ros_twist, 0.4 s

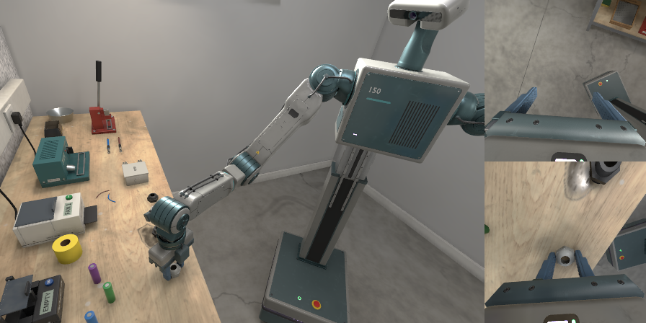R 643 -501 16, 0 0 -100, -97 25 0, 38. L 422 387 265, 25 -8 -97, -50 -86 -6, 110. Camera 989 -265 644, -82 -20 -53, -31 94 12

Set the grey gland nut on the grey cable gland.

right_twist: {linear: {x: -0.058, y: -0.055, z: 0.111}, angular: {x: 0.00, y: 0.00, z: 0.65}}
right_gripper: {position: 0.024}
left_twist: {linear: {x: 0.000, y: 0.000, z: 0.000}, angular: {x: 0.00, y: 0.00, z: 0.00}}
left_gripper: {position: 0.110}
